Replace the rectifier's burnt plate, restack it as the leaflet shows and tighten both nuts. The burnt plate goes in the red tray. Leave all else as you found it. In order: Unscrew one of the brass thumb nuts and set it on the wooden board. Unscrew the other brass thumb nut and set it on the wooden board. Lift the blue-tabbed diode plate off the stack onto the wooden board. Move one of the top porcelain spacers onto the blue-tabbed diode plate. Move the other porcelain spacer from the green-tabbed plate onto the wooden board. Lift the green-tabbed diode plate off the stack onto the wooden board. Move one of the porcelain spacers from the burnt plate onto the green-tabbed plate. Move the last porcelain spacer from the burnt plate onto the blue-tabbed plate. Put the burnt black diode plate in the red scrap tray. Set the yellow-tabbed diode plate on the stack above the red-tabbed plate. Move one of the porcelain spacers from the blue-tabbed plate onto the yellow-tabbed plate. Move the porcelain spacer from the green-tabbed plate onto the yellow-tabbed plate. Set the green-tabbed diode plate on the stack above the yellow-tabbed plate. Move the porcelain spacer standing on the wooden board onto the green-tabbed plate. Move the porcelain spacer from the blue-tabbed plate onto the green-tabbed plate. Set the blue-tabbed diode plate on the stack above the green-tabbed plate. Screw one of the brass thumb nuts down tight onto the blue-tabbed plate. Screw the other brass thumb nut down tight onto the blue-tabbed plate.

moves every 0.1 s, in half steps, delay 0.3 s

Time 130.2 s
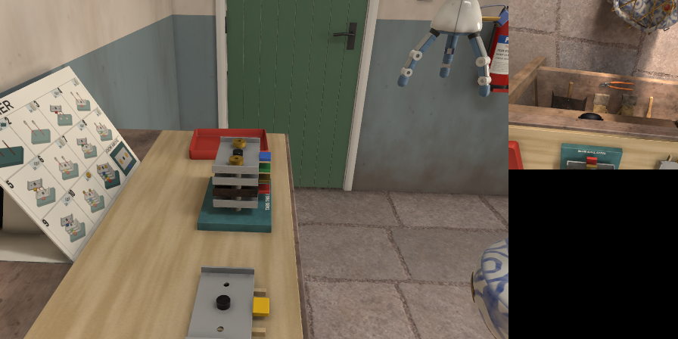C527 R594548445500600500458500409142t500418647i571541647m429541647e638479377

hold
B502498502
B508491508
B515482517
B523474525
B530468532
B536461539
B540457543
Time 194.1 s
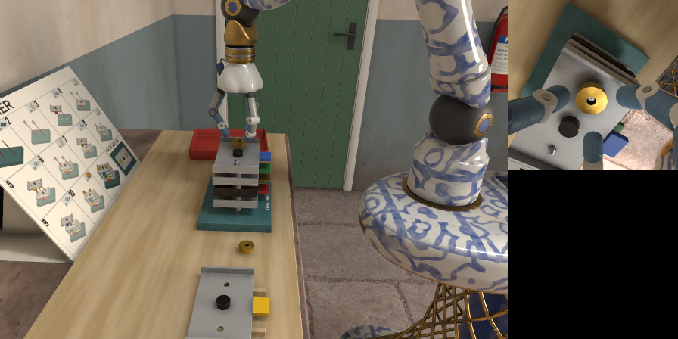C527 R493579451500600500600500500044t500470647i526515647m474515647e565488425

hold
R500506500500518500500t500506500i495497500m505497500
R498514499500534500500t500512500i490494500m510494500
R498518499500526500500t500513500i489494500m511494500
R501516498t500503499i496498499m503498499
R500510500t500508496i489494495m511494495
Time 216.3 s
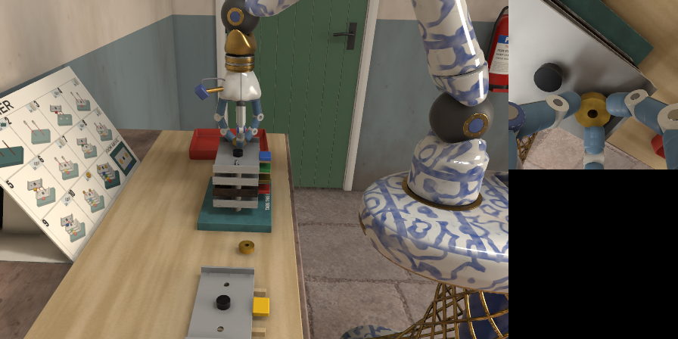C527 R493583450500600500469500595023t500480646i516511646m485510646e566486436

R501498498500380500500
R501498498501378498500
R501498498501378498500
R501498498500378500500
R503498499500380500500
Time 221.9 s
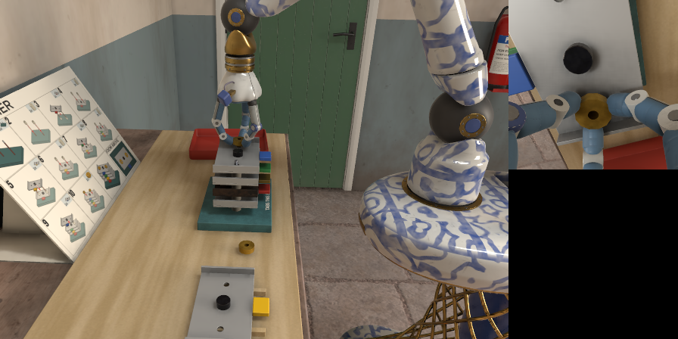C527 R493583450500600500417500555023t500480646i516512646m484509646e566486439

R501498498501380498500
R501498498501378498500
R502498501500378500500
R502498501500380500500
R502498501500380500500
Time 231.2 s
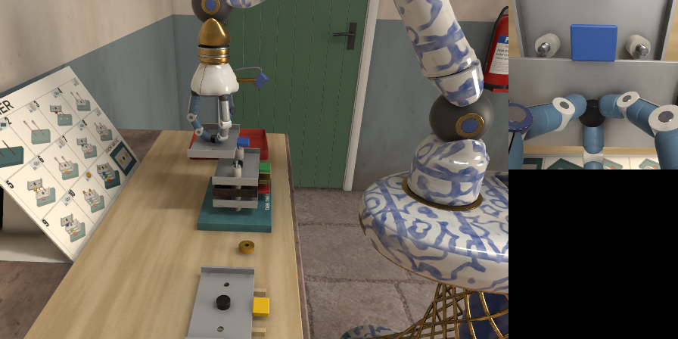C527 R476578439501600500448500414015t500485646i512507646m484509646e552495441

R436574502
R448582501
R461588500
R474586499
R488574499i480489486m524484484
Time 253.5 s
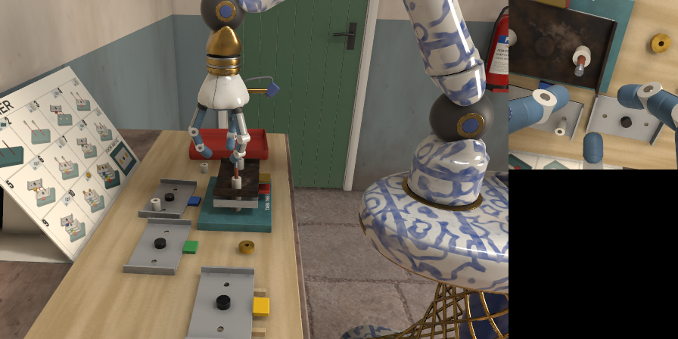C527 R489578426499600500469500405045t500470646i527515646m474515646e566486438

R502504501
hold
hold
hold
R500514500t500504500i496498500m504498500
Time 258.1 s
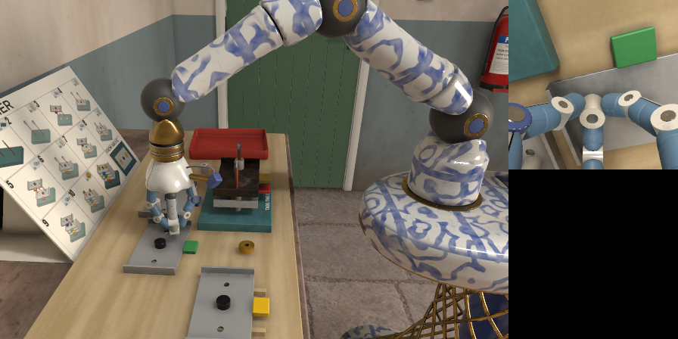C527 R462613411500600500426500432016t500484646i514508646m486507646e533514427

R500498500t500494500i505503500m495503500
R500484500t500489500i510506500m490506500
R502464501t500490500i510506500m490506500
R511442512
R521426526
R534422542
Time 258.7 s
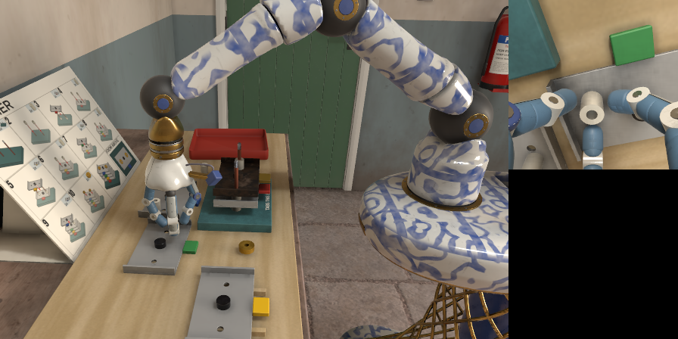C527 R462610411500600500426500432038t500472646i523513646m477513646e535513428

R542428553
R548434561
R552438566
R552444569501498498500
R554450573
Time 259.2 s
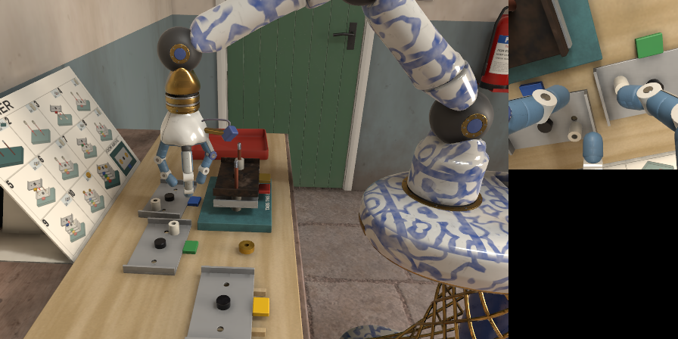C527 R471590423499600500426499432045t500470646i526515646m474515646e547499434

R558456575
R559466574
R553484568
R544502556
R527516535499498497500
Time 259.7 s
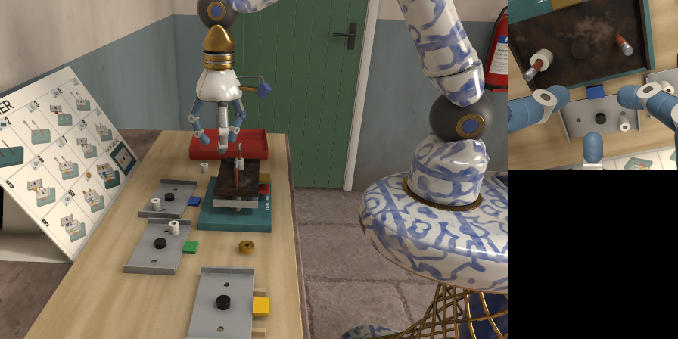C527 R486578442499600500427499432045t500470646i526515646m474515646e564488440

R510522517
R502514504
R502504501
hold
hold
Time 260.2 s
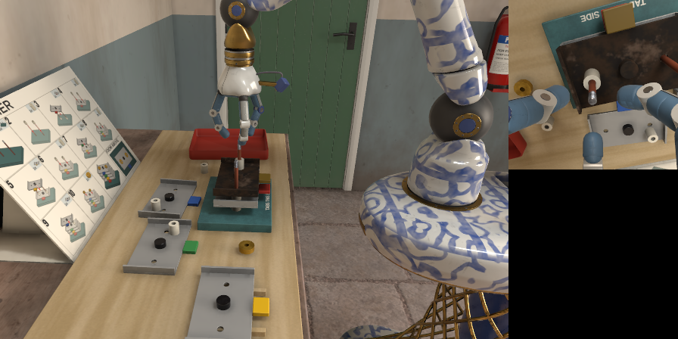C527 R493581450500600499428500431045t500470646i526515646m474515646e567486442

hold
R500514500t500502500i498499500m502499500
R500530500t500504500i497498500m504498500
R498550499i497498500
R500562500t500504500i497498500m504498500
R500556500t500504500i497498500m504498500
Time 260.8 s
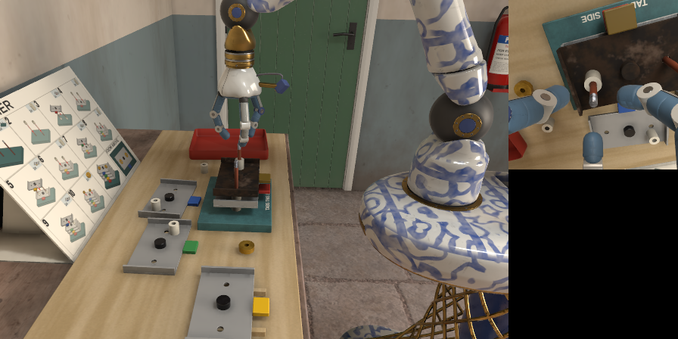C527 R493583450501600500428500431043t500471646i525515646m474515646e566487442

R500538500t500504500i497498500m504498500
R501520498t500504500i497498500m504498500
Rt500504500i497498500m504498500
Rt500504500i496498500m504498500
Rt500504500i496498500m504498500
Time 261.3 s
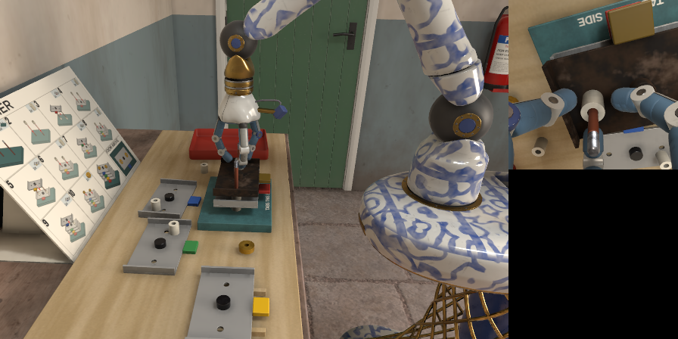C527 R493596450501600500428500431031t500477646i521512646m480511646e561490443

Rt500504500i496498500m504498500
Rt500504500i496498500m504498500
Rt500504500i496498500m504497500
R500498500t500499500i496498500m500499500
R500488500t500501500i499499500m502498499
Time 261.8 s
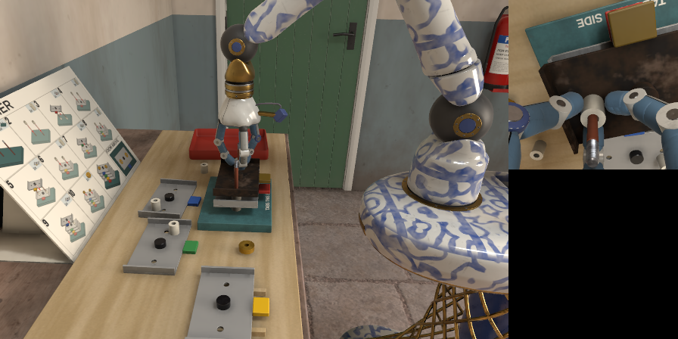C527 R493596450501600500428500431019t500483646i516509646m485509647e561490443

R500476500t500505498i495497498m506496497
R500458500t500509496i492495495m511494494
R500444500t500507497i493496496m509496496
R500436500m508496496
R497442501
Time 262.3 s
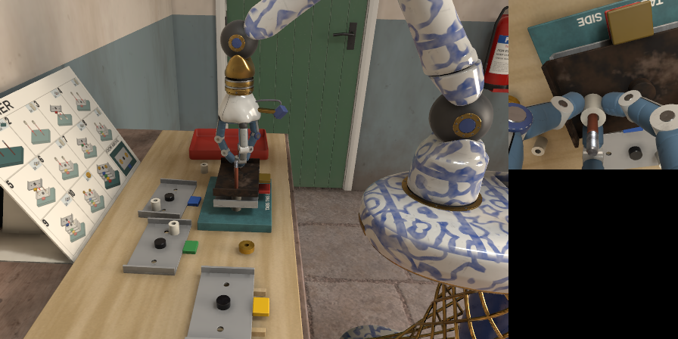C527 R493592450501600500428500431016t500484647i514508647m486508647e563488443

R479462503500502500500
R456488504t500507497i492496496m509495496
R433518506500504500500i491495495m510494495
R419542505500504500500t500508496i490494494m511493494
R415560508500504500500
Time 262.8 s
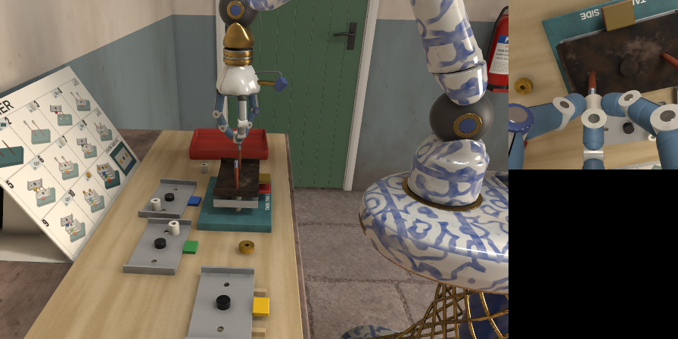C527 R490579451500600500427500432015t500485646i514508646m487508647e564488443

R418570507501506503500
R423578506501506503500
R432582507501504503500
R448584506501504503500
R466578504501504503500
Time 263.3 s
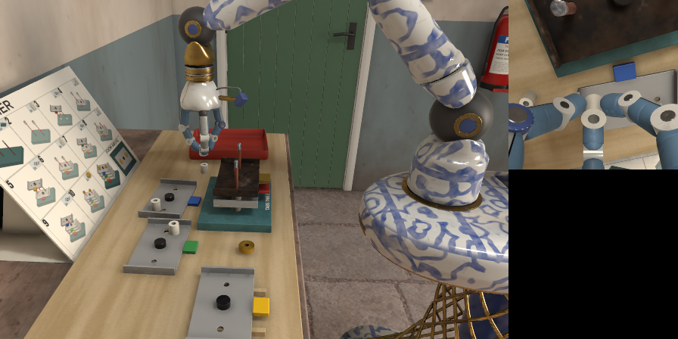C527 R469593452501600500424500435014t500485646i513508646m487508647e542504445

R484558502
R494540501
R500520500t500507497i492496496m510495495
Rt500505498i494497497m508496496
hold
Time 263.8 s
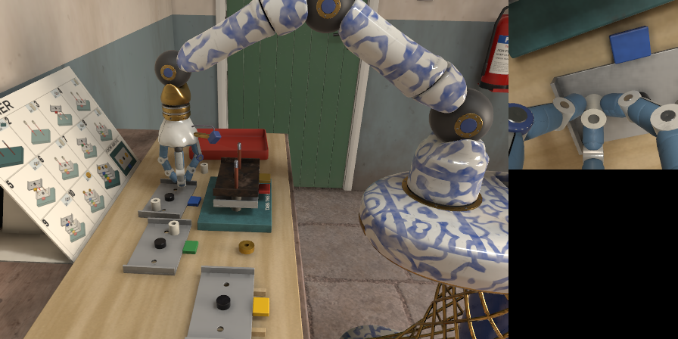C527 R459612453501600500422500437014t500485646i513508646m487508647e532516447

hold
Rt500503499i497498499m504498498
R500502500t500501500i499500500m500499500
Rt500499500i501500500m499500500
Rt500498500i501501500m499501500
Rt500498500i502501500m498501500
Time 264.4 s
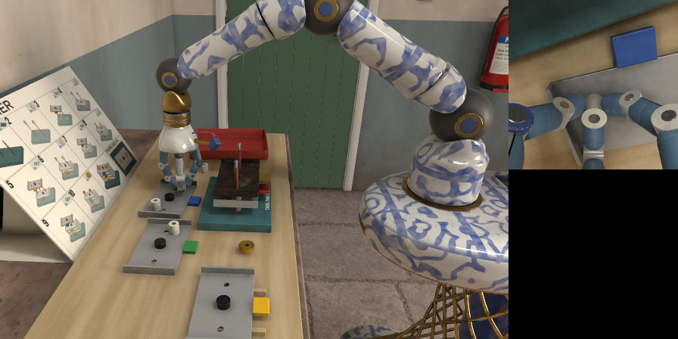C527 R459613453500600500422500437015t500485646i514508646m487508647e532516446

R500498500t500497500i502502500m498502500
R500482500t500492500i507504500m492504500
R503462499t500487500i512507500m488507500
R509440497500494500500t500489500i510505500
R520422492500486500500t500493500
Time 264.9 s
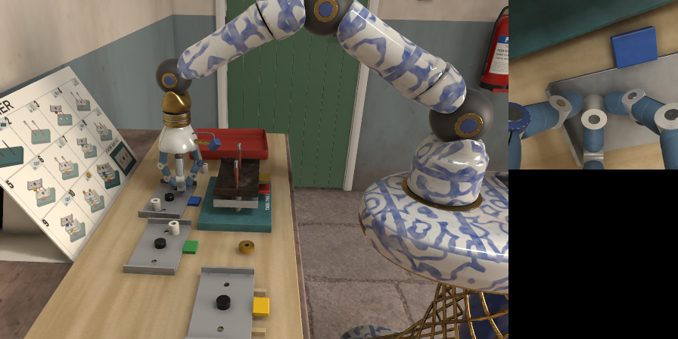C527 R459612453500600500422500437024t500480647i517510646m483510647e533515446

R537414484501482498500
R552416477499482497500i501501500
R562424472498482499500
R570434472500482500500
R577442468501482498500
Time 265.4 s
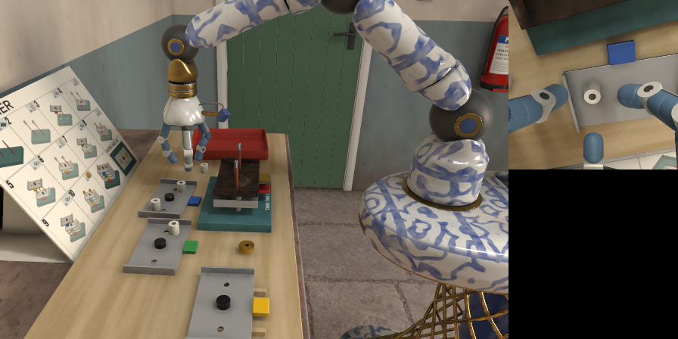C527 R466592450500600500430500428047t500468647i527515646m473516647e543503445

R581452466499482497500
R577472468499484497500
R568490471499486497500
R544508482499490497500
R520518492498494499500
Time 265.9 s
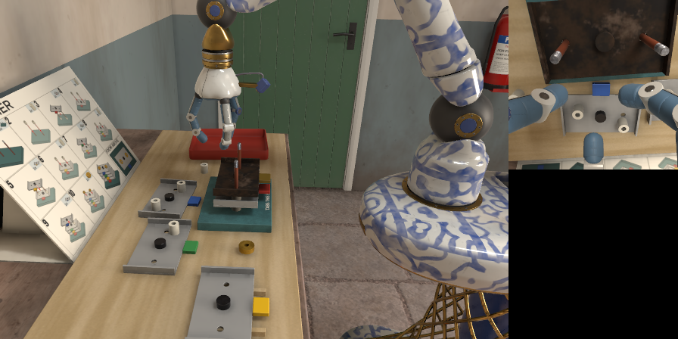C527 R484579443499600500442500419048t500468647i527516647m473516647e560490442

R507514497
hold
hold
hold
R498516499t500503500i498499500m503498500
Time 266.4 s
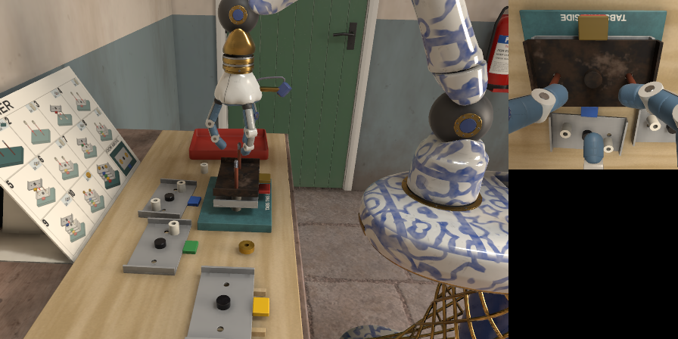C527 R493581439500600500447500415048t500468647i527516647m473516647e568486440

R500534500t500505500i496498500m505497500
R500556500t500505500
R500570500t500505500i496498500m505497500
R500562500t500505500i496497500m505497500
R502544501t500505500i496497500m505497500
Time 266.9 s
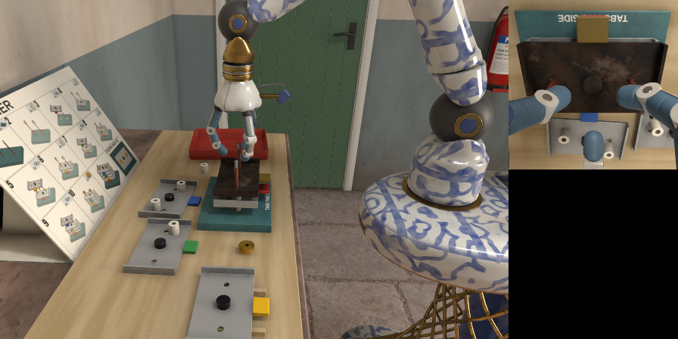C527 R493588439500600500447500415040t500473647i525514647m476514647e565487441

R503522499t500505500i496497500m505497500
Rt500505500i496498500m505497500
Rt500505500i496498500m505497500
Rt500505500i496498500m505497500
Rt500501500i496498500m501499500
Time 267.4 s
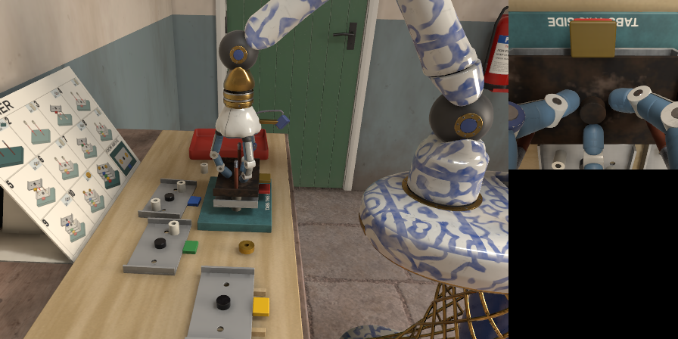C527 R493598439500600500447500415025t500480647i519511647m483510647e561490441

Ri496498500
Ri495497500
Rt500505498i496498498m505497498
Rt500510496i491495495m512493494
Rt500515493i485491490m519490489
Rt500515493i484491490m519489489
R500500500
R500490500
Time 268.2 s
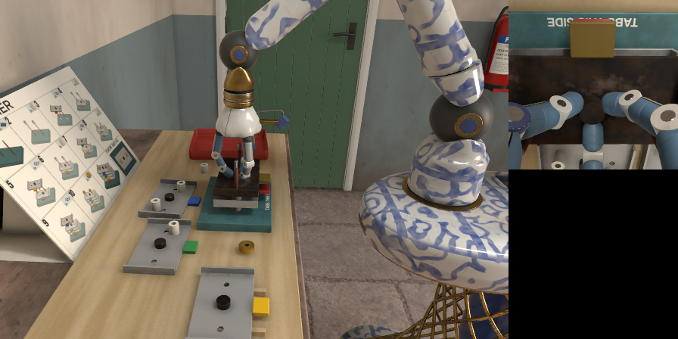C527 R493598439500600500447500415017t500483646i514508646m486508646e561490441

R500476500
R500454500t500513494i486492492m516490491
R500438500t500510496i490493494m513492493
R500430500t500511495i488492493m514490492
R499430504t500513494i486492492m516489491
R498436521500514500500t500515493i484491491m518489490
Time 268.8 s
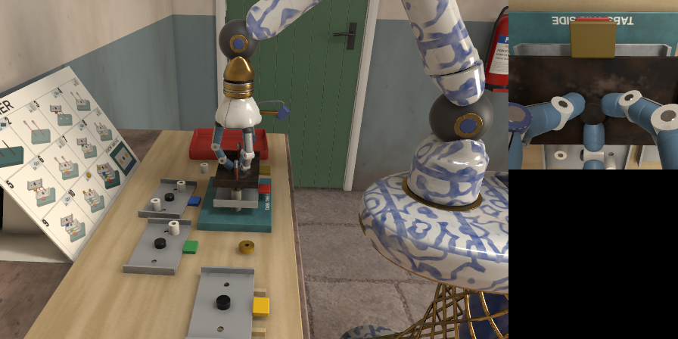C527 R493589439500600500447500415017t500483646i514508646m486509646e565487441

R495448543501528498500
R491468574501538498500i484491490
R489490599500544500500m517488489
R488506610500550500500
R488516610500550500500
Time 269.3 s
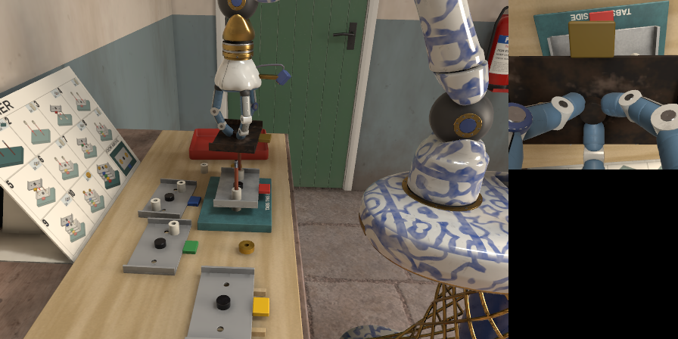C527 R492574448500600500433500425016t500484646i514508646m486509647e569486442

R486524609500548500500
R487528608500548500500
R489532606502550501500
R490536607502550501500
R489540606502548501500
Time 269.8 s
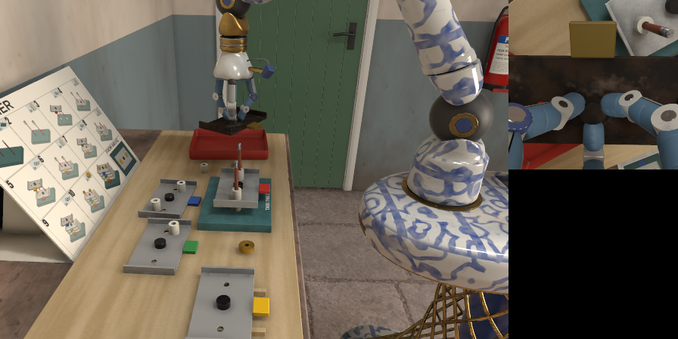C527 R488579477501600499407500463016t500484647i513508646m486508647e561491451

R488542603502548501500
R490546600502548501500
R490550597502548501500
R490554590502546501500
R490554578500542500500
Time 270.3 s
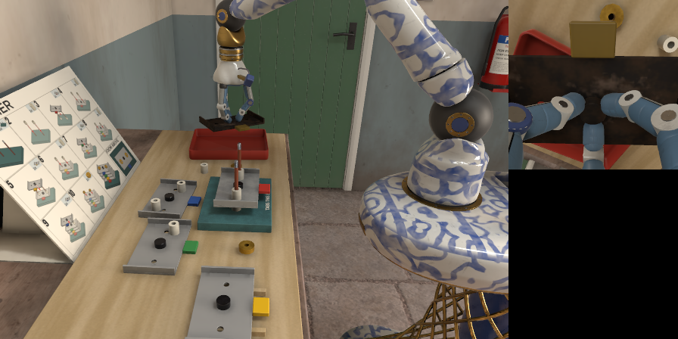C527 R485590505500600499400500508016t500484647i513508646m486508647e550502463

R494544552500530500500
R498532525502518501500
R500514507503510502500
hold
hold
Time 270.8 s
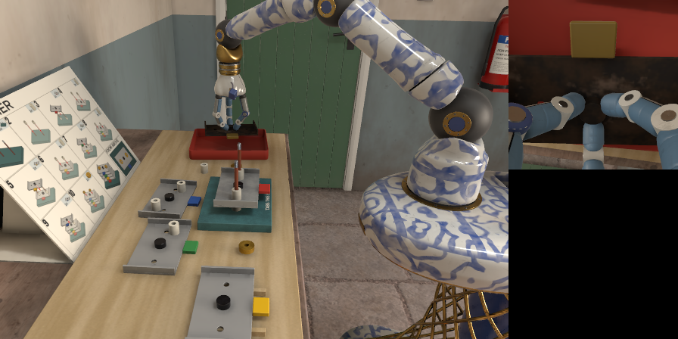C527 R483603523501600499408501539016t500484647i513508646m486508647e542516473

hold
hold
R496516495500498500500
R494534491
R494542491500498500500
R498538496
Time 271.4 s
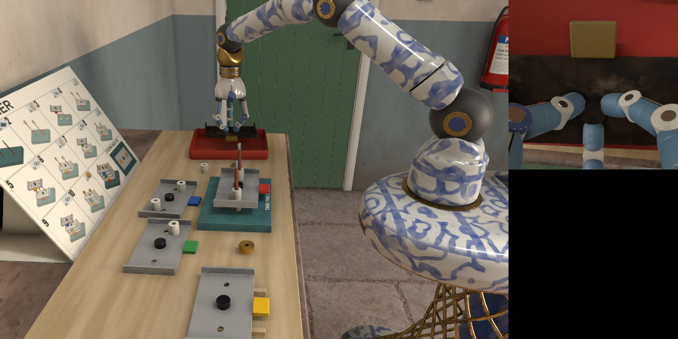C527 R483604523500600500409500541016t500484647i513508646m486508647e542516473

R501528498
R502512501
R502502501
hold
hold
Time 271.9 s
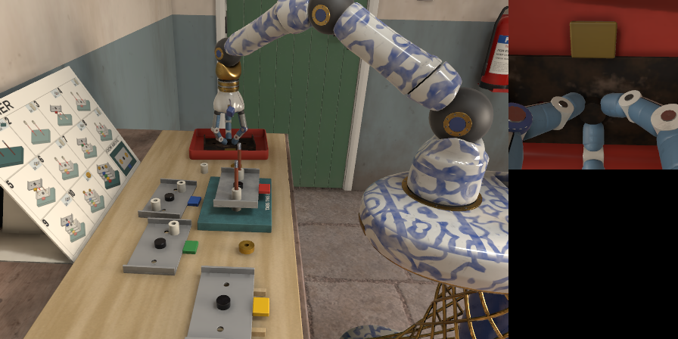C527 R482614522500600500408500540016t500484646i513508646m486508647e540519473

Rt500507497i492495496m509493495
Rt500500499i499500500m501500500
Rt500499500i501500500m499500500
R500498500t500499500i501501500m499501500
R500490500t500498500i502501500m498501500
R499478497499498502500t500498500m498501500
R500454483500492500500t500492500i507504500m493504500
R502436465498486499500t500491500i508504500m492504500
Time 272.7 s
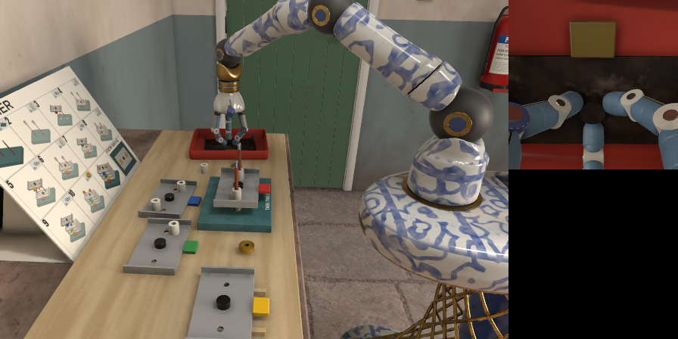C527 R482613522500600500408500540021t500481647i516509647m484510647e540519473

R503432439498480499500i507504500
R503436417500476500500t500497500
R505444407500476500500
R506450402498476499500
R506456402498476499500
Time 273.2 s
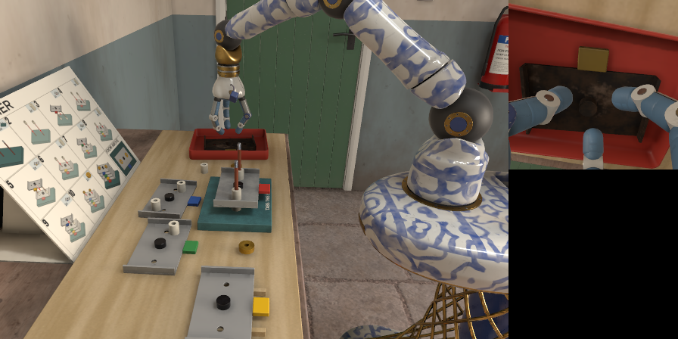C527 R483599512500600500404500529039t500472647i523513647m476513647e544511468

R505458397498476499500
R505464397499476497500
R504468399499476497500
R503470396498476499500
R504470394500478500500
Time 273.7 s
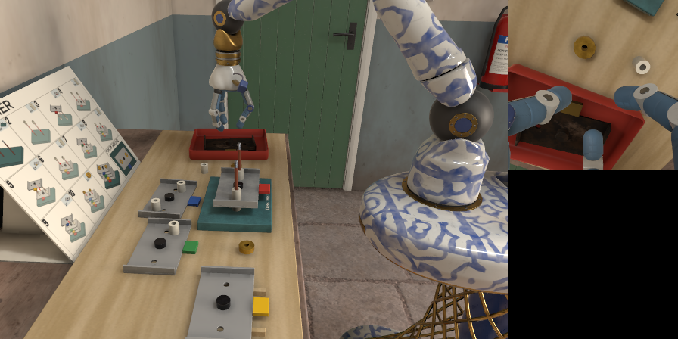C527 R484586483500600500400500504041t500471647i524514647m476514647e555495452

R506474395500478500500
R506476395498476499500
R505480392498476499500
R505482392498476499500
R505486392498476499500
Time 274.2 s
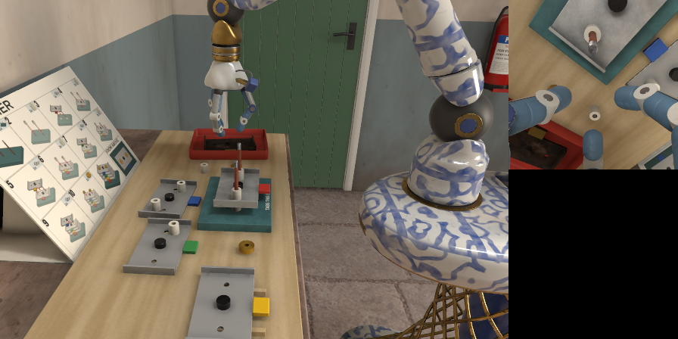C527 R486579454500600500402500482041t500471647i524514647m476514647e562489442

R504488394498476499500
R504492394500476500500
R505494392500476500500
R505498392497478501500
R504504394497478501500
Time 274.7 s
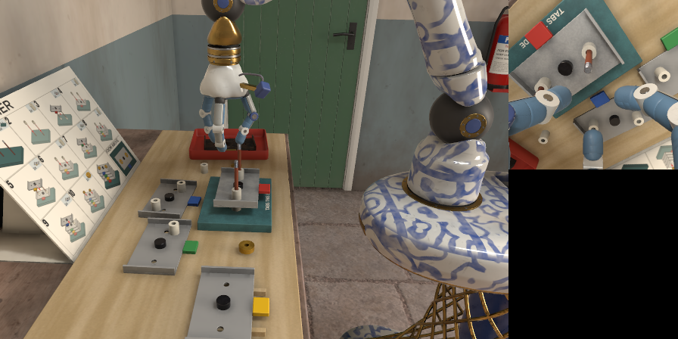C527 R487575428500600500407500462041t500471647i524514647m476514647e564487435

R504508391498476499500
R505512392500476500500
R506520395500476500500
R506528395499476502500
R504540399497476501500
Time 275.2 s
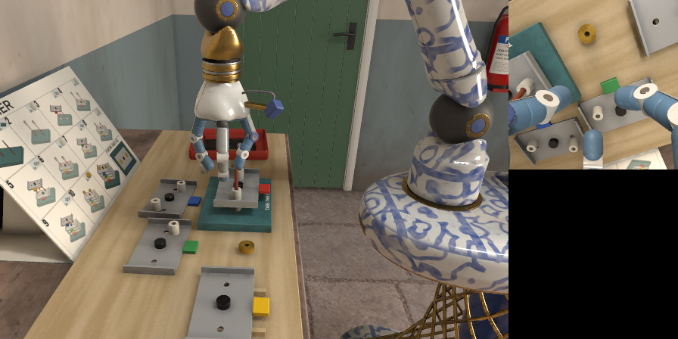C527 R488576398501600500418501443041t500471647i524514647m476514647e562489427

R505550404497476501500
R503564417500476500500
R504576430499476502500
R502586451499478502500
R501582470497482501500
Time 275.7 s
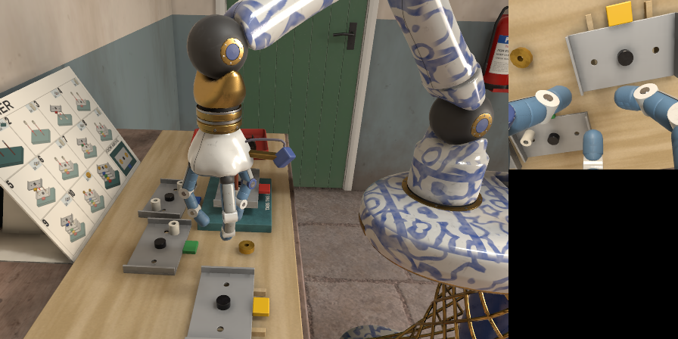C527 R490588369501600500434501425041t500471647i524514647m476514647e552499414

R500562486498486499500
R501540496500490500500
R500518500
hold
hold
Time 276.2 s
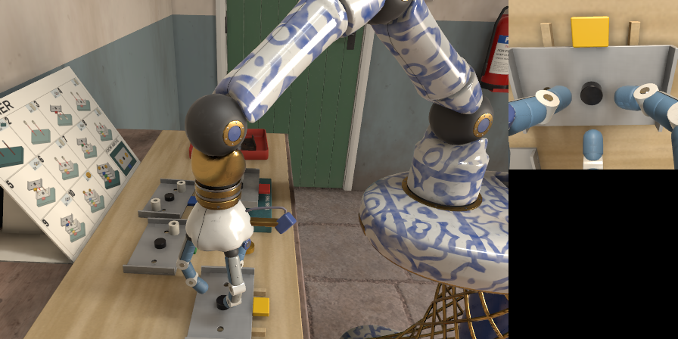C527 R490607361501600500447501415041t500471647i524514647m476514647e545507408

R502498501
R502500501t500503500i498499500m503498500
R502508501t500506500i496497500m505497500
R502518504500498500500m505497500
R502522504t500506500i496498500m505497500
R502520501t500506500i495498500m505497500
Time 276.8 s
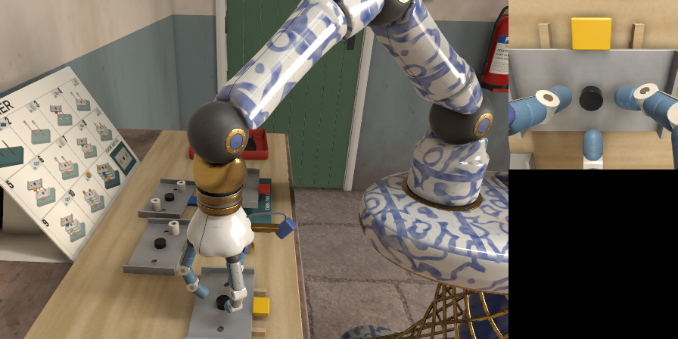C527 R490608361500600500447500415038t500473647i524514647m477513647e545507408

R500512500t500506500i495498500m505497500
R500504500t500506500i496497500m505497500
Rt500501500i496497500m505497500
Rt500501499i499499499m501499499
Rt500506497i492496496m507495496
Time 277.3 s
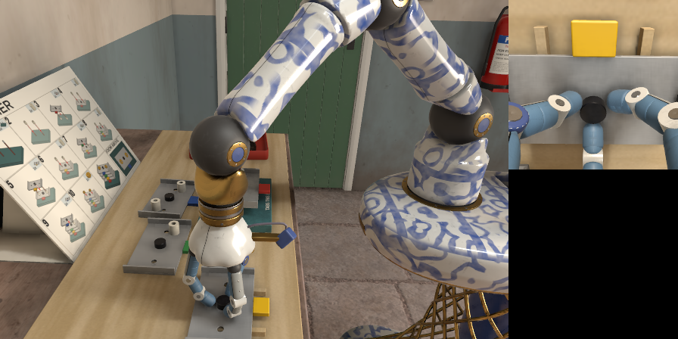C527 R491612362500600500448500414021t500482647i517510647m484509647e544508408

Rt500513494i486493492m513493492
Rt500516493i482490490m518490490
Rt500514493m517490490
hold
hold
hold
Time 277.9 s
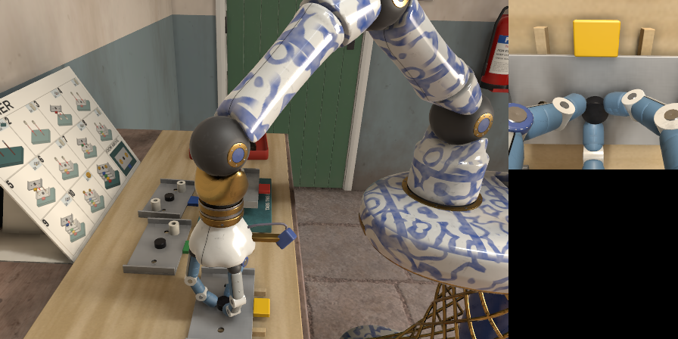C527 R491612362500600500448500414016t500485646i515509646m487508646e544508408

R500500500
R500496500
R502486501
R500460507
R500434517
R501418537
R502412557
R502420576
R503432589
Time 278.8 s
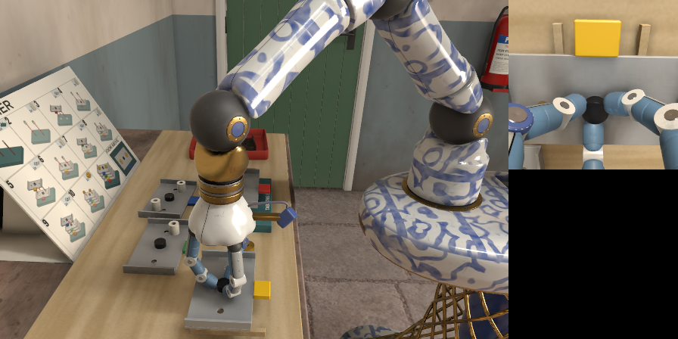C527 R491600366500600500448500414016t500485646i515509646m487508646e548502412

R502444596
R504450602
R502458603t500513494i483489490m517492490
R503466606
R503472609
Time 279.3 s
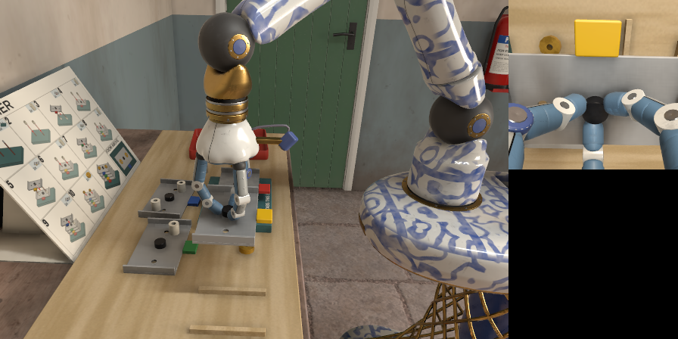C527 R491582389500600499448500414016t500485646i515509646m487508646e559491425

R503476609
R502484610
R502490610
R502500603
R503510592
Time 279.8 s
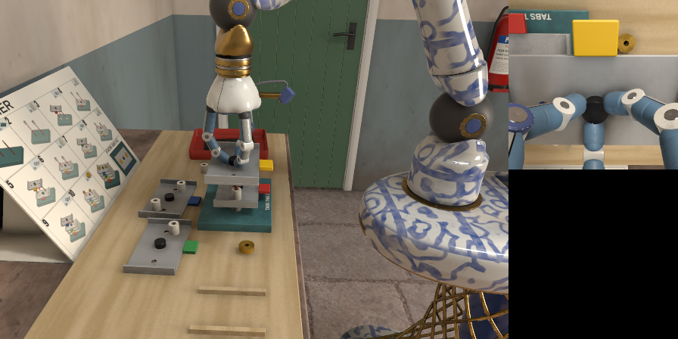C527 R492576419500600499448500414016t500485646i516509646m487508646e567486435

R501520563
R500520532
R502512511
hold
hold
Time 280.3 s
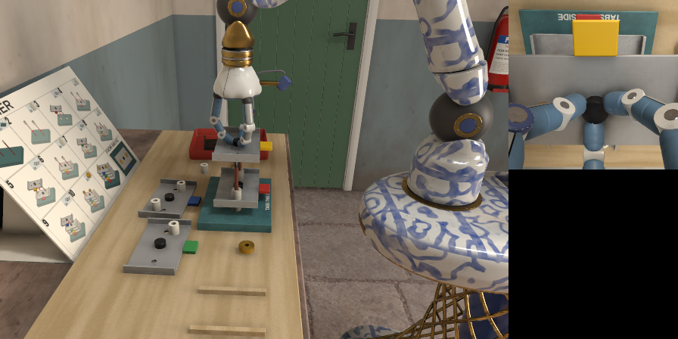C527 R493579439501600499448500414016t500485646i516509646m487508646e568486440

R498498499
hold
hold
hold
R502500501500502500500
R499504504
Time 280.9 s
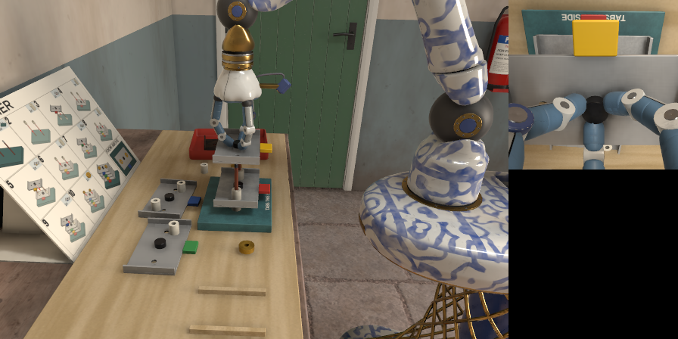C527 R493579439501600500448500414016t500485646i516509646m487508646e568486440

R499508504500502500500i482490489m516491491
R499510502
R500510500
R500508500
R500510500
R500510500
